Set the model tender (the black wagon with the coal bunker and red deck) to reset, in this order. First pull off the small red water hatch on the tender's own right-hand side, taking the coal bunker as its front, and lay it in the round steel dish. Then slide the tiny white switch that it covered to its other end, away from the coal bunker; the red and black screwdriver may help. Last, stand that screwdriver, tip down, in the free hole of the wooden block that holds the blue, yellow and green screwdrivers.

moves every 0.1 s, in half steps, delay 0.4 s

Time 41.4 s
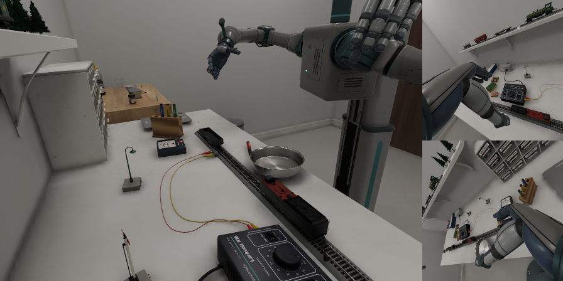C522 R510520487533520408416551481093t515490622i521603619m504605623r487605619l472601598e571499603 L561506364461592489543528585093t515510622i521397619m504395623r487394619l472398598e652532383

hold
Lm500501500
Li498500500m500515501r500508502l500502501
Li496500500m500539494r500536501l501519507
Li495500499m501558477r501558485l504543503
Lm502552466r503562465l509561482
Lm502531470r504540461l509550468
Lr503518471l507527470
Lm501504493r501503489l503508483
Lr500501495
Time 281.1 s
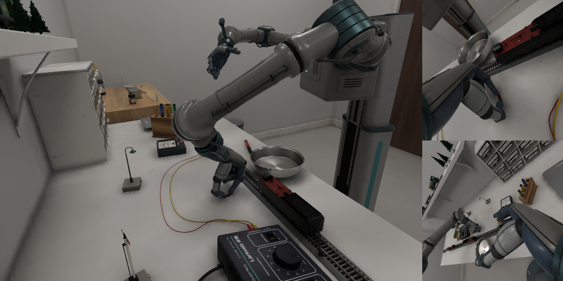C522 R510520487533520408416551481093t515490622i521603619m504605623r487605619l472601598e571499603 L507588384492600495422491438009t519485614i521457614m506464587r491469579l482468571e562499383

hold
hold
L500486500
L500468500
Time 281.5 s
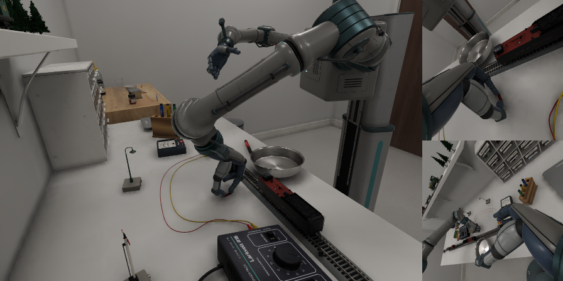C522 R510520487533520408416551481093t515490622i521603619m504605623r487605619l472601598e571499603 L507586384492600495422491438009t520485614i521457614m506464587r491469579l482468571e562498382

L502452502
L507442507
L523450518
L540466532
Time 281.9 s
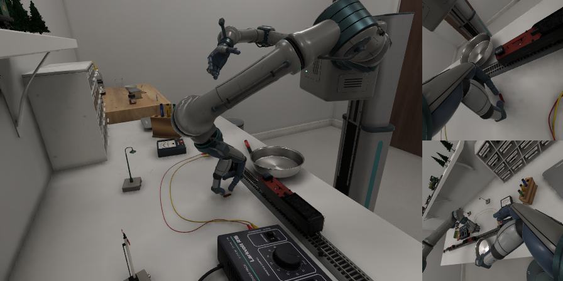C522 R510520487533520408416551481093t515490622i521603619m504605623r487605619l472601598e571499603 L507583384492600495422491438009t520484614i521457614m506464587r491469579l482468571e563497382

L549484538
L554496541
L554500541
L552500544
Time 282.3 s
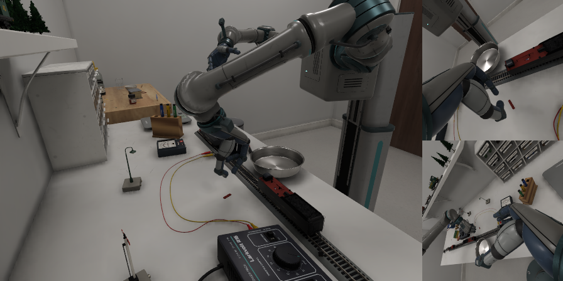C522 R510520487533520408416551481093t515490622i521603619m504605623r487605619l472601598e571499603 L511573388492600494422490438009t520484614i521457614m506464587r491469579l482468571e571491379

L554500543
L554500541
L554500543
L554502543
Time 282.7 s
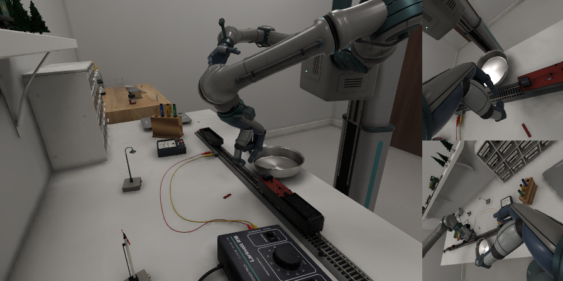C522 R510520487533520408416551481093t515490622i521603619m504605623r487605619l472601598e571499603 L523572397492600494422490438009t520484614i521457614m506464587r491469579l482468571e582492373

L554502541
L551504540
L540518532e528550487
L528534522
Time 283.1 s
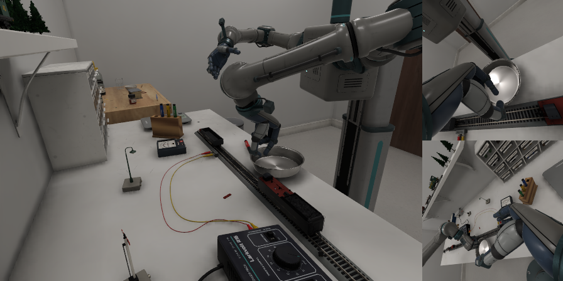C522 R510520487533520408416551481093t515490622i521603619m504605623r487605619l472601598e571499603 L535572407492599494422490438009t520484614i521457614m506464587r491469579l482468571e592497368

L514538510
L505536503
L500530500
L500522500
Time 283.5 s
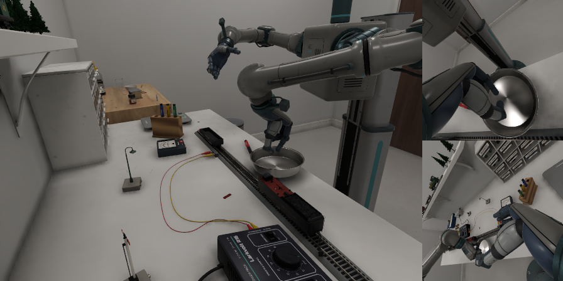C522 R510520487533520408416551481093t515490622i521603619m504605623r487605619l472601598e571499603 L544576414492600494422490438009t520484614i521457614m506464587r491469579l482468571e598506366

L500512500
hold
hold
L498476500t498503499i501487503
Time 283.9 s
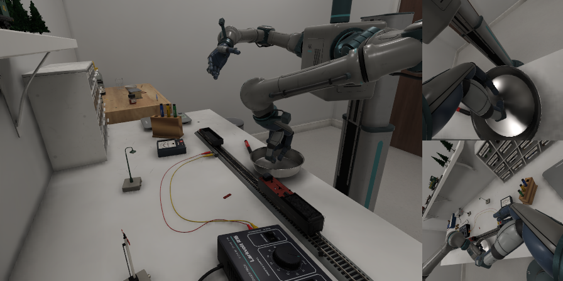C522 R510520487533520408416551481093t515490622i521603619m504605623r487605619l472601598e571499603 L545583415492600495422491438009t520484614i521457614m506464587r491469579l482468571e596505366

L496452499t496505498i497465502
L483442487t496505498i494460498e506504499
L464446470500500498500t497501499i494471500e487480504
L446468455501498496500t499494500i497493501m501501498r500501497l501500498e460448515
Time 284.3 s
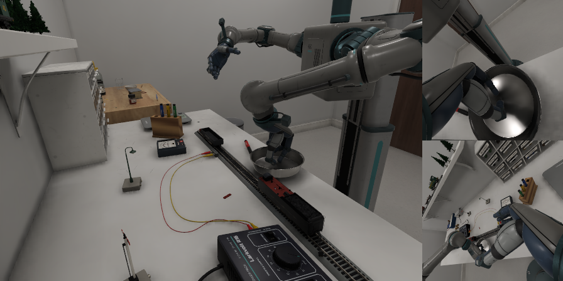C522 R510520487533520408416551481093t515490622i521603619m504605623r487605619l472601598e571499603 L544582414492600495422490438010t519485614i521455615m506464587r491469579l482468571e596506366

L430490445t501501501i499497498m501500500r500500499l500500501e441438524
L422500438502500498500t500502500l500500501e432448530
L422500438t498504500m500499501e430464532
L422500438500500500500t499501499
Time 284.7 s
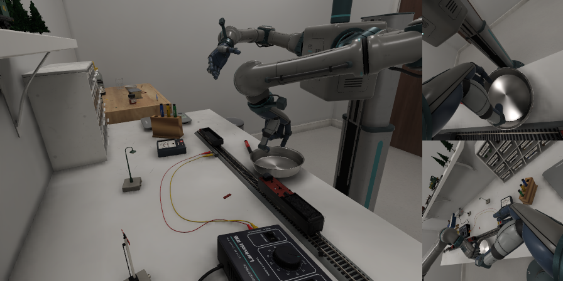C522 R510520487533520408416551482093t515490622i521603619m504605623r487605619l472601598e571499603 L537571408493600495422492438032t515487612i516416617m506464586r491469578l482468570e594501367

L425502440500500498500
L429506443
L437512452500498500500
L460530468
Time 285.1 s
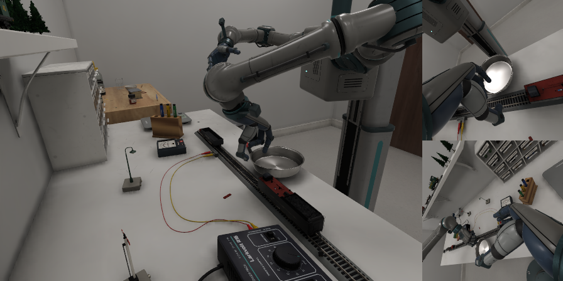C522 R510520487533520408416551482093t515490622i521603619m504605623r487605619l472601598e571499603 L520571395495600497422494437034t515489613i515416614m507464587r491469578l482468571e578492374

L481546483
L495546493
L499536496
L500520500
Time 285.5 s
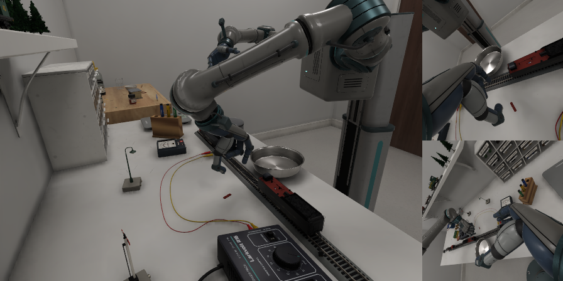C522 R510520487533520408416551482093t515490622i521603619m504605623r487605619l472601598e571499603 L508573385497600497423496437034t515489612i515416613m506464587r491469578l482468571e567493381

hold
hold
hold
Li505505502
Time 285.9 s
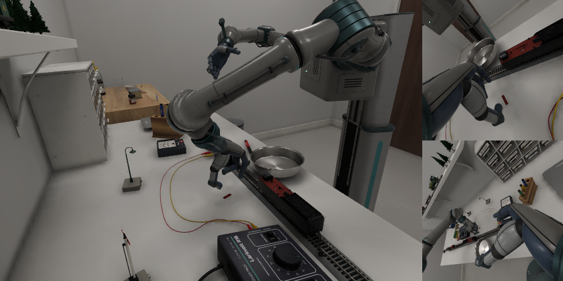C522 R510520487533520408416551482093t515490622i521603619m504605623r487605619l472601598e571499603 L507582384497600497423495437034t515489612i515415613m506464587r491469578l482468571e562498383

hold
Li504505502
Li504505502
Li503505502
Li503505502
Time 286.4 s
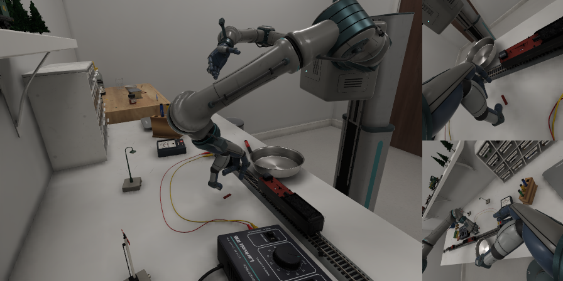C522 R510520487533520408416551481093t515490622i521603619m504605623r487605619l472601598e571499603 L507582384496600497423495437033t515489612i518418614m506464587r491469578l482468571e562498383

Li501505501
Li500505501
Li499505501
Li499505501
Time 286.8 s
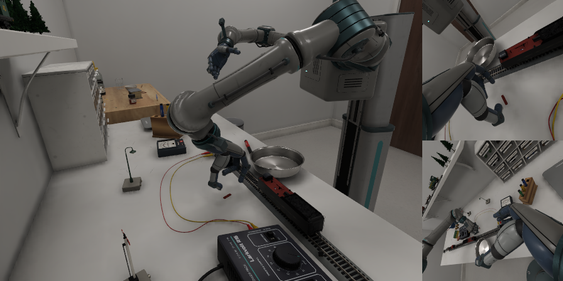C522 R510520487533520408416551481093t515490622i521603619m504605623r487605619l472601598e571499603 L507582384496600497423495437030t515489612i523424617m506464587r491469578l482468571e562498383

Li499505501
Li500505500
L500502500i500505500
L500506500500496500500i500505500
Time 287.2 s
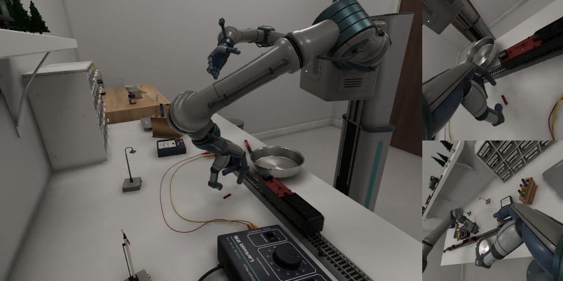C522 R510520487533520408416551481093t515490622i521603619m504605623r487605619l472601598e571499603 L507582384496600497423495437027t515489612i523430618m506464587r491469578l482468571e562498383

L500508502500492500500i499505500
L502512502502490500500i499505500
L502514502502490500500i499505500
L500514502500494500500i500505500
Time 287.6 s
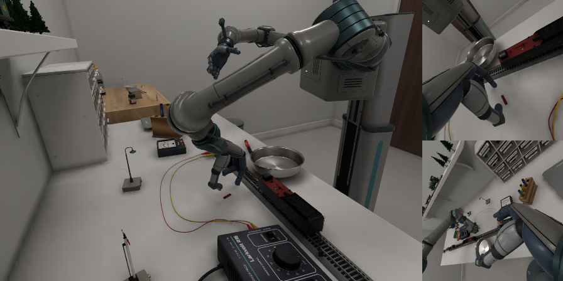C522 R510520487533520408416551481093t515490622i521603619m504605623r487605619l472601598e571499603 L507582384496600497424495436024t515489612i522437619m506464587r491469578l482468571e562499383

L500510502i500505499
L500506502i500507498
Li499507498
Li499507498
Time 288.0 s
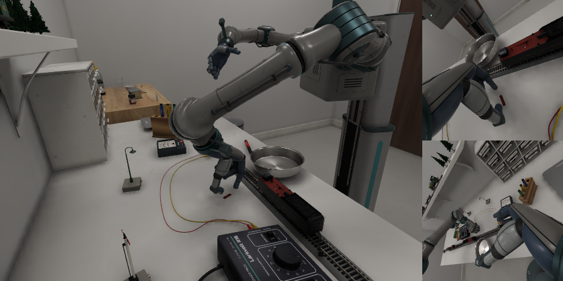C522 R510520487533520408416551481093t515490622i521603619m504605623r487605619l472601598e571499603 L507585384497600497428496431021t515489612i521442619m506464587r491469578l482468571e562500382

Li499507498
Li499507497
hold
hold
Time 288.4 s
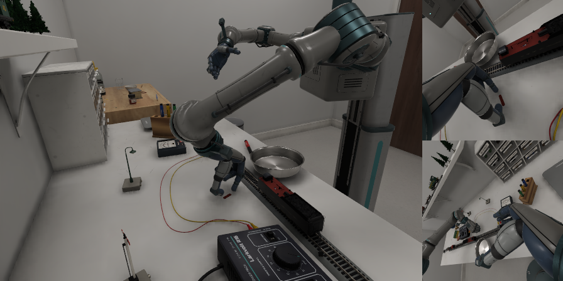C522 R510520487533520408416551481093t515490622i521603619m504605623r487605619l472601598e571499603 L507586385497600497428495431017t515489612i521451617m506464587r491469578l482468571e562501382

hold
hold
hold
hold
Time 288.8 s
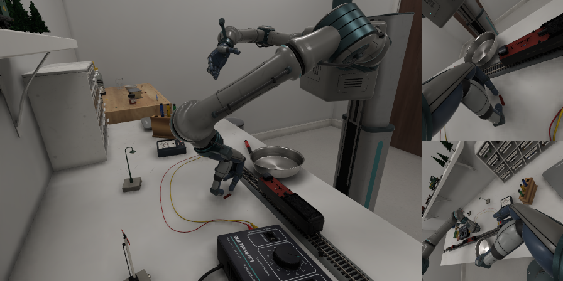C522 R510520487533520408416551481093t515490622i521603619m504605623r487605619l472601598e571499603 L507586385497600497428495431014t515489612i520458614m506464587r491469578l482468571e562501382

hold
L502502498
L502506498
L502508498
L500508498
L500506500
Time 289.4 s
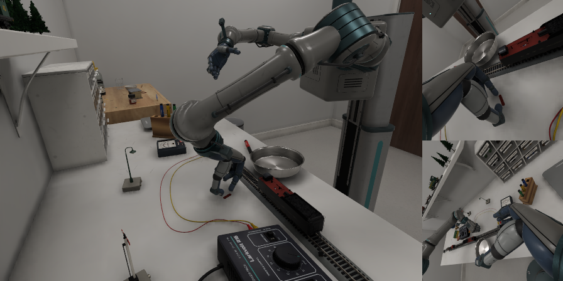C522 R510520487533520408416551481093t515490622i521603619m504605623r487605619l472601598e571499603 L507586384497600497428495431013t515489612i520458614m506464587r491469578l482468571e562501382

hold
L500502500
L500504500
Li500500501
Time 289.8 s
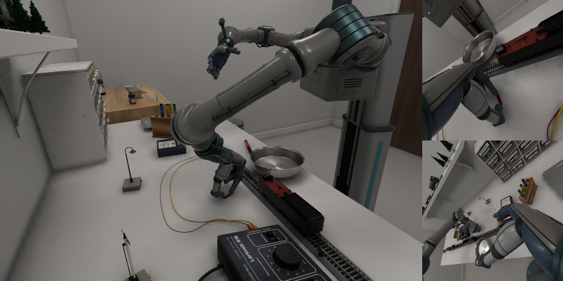C522 R510520487533520408416551481093t515490622i521603619m504605623r487605619l472601598e571499603 L507588384497600497428495431013t515489612i520458614m506464587r491469578l482468571e562502382

Li500500501
Li500499500
Li500499500
hold
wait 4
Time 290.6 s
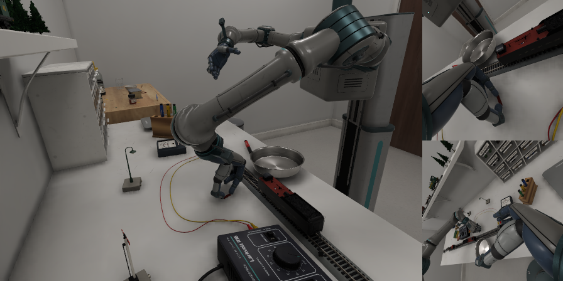C522 R510520487533520408416551481093t515490622i521603619m504605623r487605619l472601598e571499603 L507588384497600497428495431012t515489612i520460613m506464587r491469578l482468571e562502382

Lt501499501
Lt502495501
hold
Lt502495501
Lt502495501
Lt502495501i500501500
Lt503498500
Lt505499499i500503498
Lt505499499
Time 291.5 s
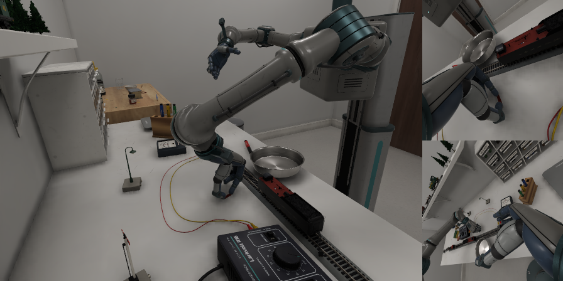C522 R510520487533520408416551481093t515490622i521603619m504605623r487605619l472601598e571499603 L507588384496600497428495431010t517486614i520458614m506464587r491469578l482468571e562502382

Li500502499
Lt500498500
Lt500498500
Lt498499500
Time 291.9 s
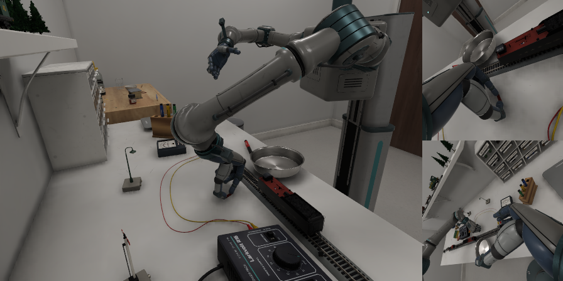C522 R510520487533520408416551481093t515490622i521603619m504605623r487605619l472601598e571499603 L507588384496600497428495431009t519485615i520458614m506464587r491469578l482468571e562501382

hold
hold
hold
hold
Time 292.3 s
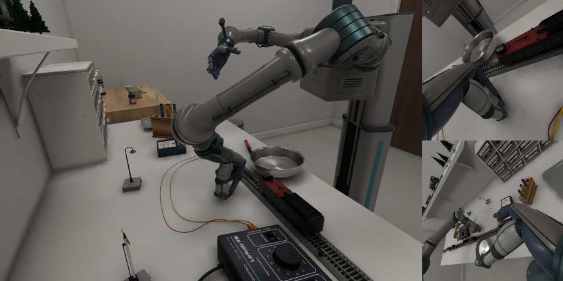C522 R510520487533520408416551481093t515490622i521603619m504605623r487605619l472601598e571499603 L507588384496600497428495431009t522485615i519458614m506464587r491469578l482468571e562501382

Lt498499500
hold
hold
hold
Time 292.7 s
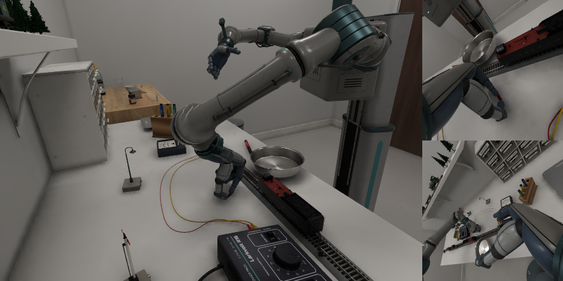C522 R510520487533520408416551481093t515490622i521603619m504605623r487605619l472601598e571499603 L507588384496600497428495431009t521485615i519458614m506464587r491469578l482468571e562501382

hold
hold
L500504498
L500502498
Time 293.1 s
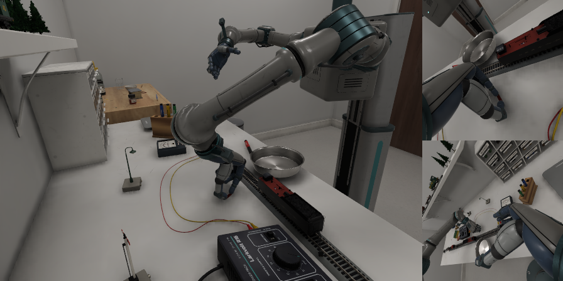C522 R510520487533520408416551481093t515490622i521603619m504605623r487605619l472601598e571499603 L507588384496600497428495431010t520485615i519458614m506464587r491469578l482468571e562501382

hold
L500500500
Lt499499500
hold
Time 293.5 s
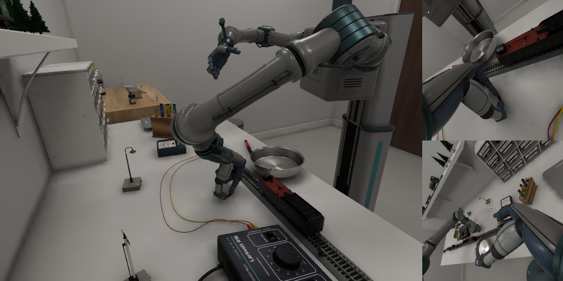C522 R510520487533520408416551481093t515490622i521603619m504605623r487605619l472601598e571499603 L507588384496600497428495431010t520485615i519458614m506464587r491469578l482468571e562501382

hold
Lt498494500i501500500
Lt496494500
L500500500i500501500
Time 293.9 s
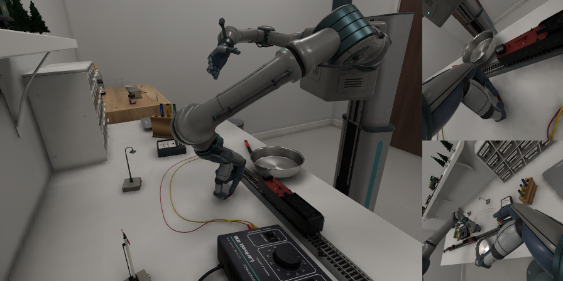C522 R510520487533520408416551481093t515490622i521603619m504605623r487605619l472601598e571499603 L507588384497600497428495431010t519485615i519458614m506464587r491469578l482468571e562501382

Li499503498
hold
Li501502498
hold
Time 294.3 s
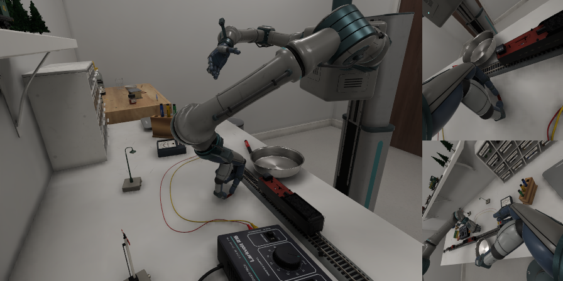C522 R510520487533520408416551481093t515490622i521603619m504605623r487605619l472601598e571499603 L507587384497600497428495431008t517483616i521456615m506464587r491469578l482468571e562501382

hold
hold
L500500500
hold
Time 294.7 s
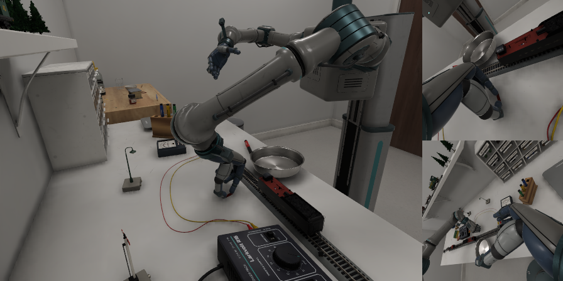C522 R510520487533520408416551481093t515490622i521603619m504605623r487605619l472601598e571499603 L507587384497600497428495431007t515482616i519456615m506464587r491469578l482468571e562501382

L500498500
L500496500i500502499
L500494500
L500494500i500501499
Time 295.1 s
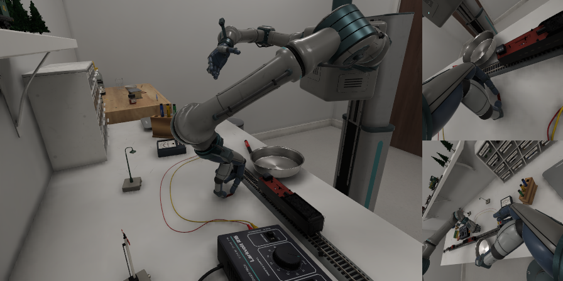C522 R510520487533520408416551481093t515490622i521603619m504605623r487605619l472601598e571499603 L507587384497600497428495431007t515481616i520455615m506464587r491469578l482468571e562501382

L500492500
L500492500
hold
L500498500
